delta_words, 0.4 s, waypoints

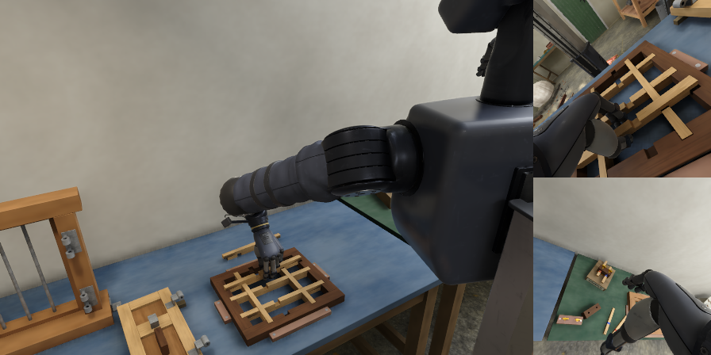R 620 167 994, 0 100 0, -13 0 99, 96, tips 15 -12 123, 21 106 124, 4 106 125, -13 107 122, -28 104 102. L -29 738 890, -1 100 -2, -46 2 89, 11, tips 16 -33 124, 24 -58 126, 6 -58 125, -10 -41 61, -21 -41 55. Base. Camera 1653, -1 41 91, 100 4 0

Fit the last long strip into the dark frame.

R left 1 away 1t500500500 L down 6 near 1 cw 2 close 11t500494499i499503499m500501500r500500500l500500500 B500500500
